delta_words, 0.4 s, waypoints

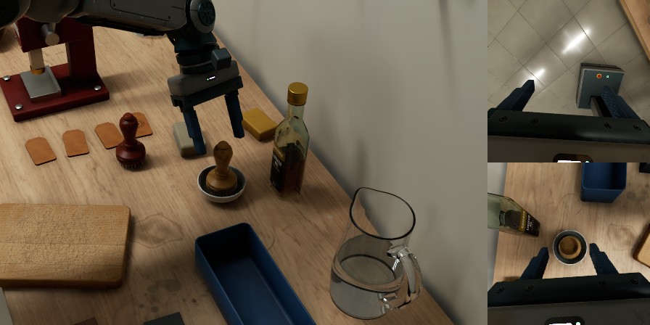R 0 786 912, 27 88 -38, -81 0 -58, 66. L -1110 710 1178, 0 100 0, 95 0 -32, 110. Camera 903, 4 68 74, 100 -5 0

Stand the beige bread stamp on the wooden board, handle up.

R right 11 down 33 near 14 L right 1
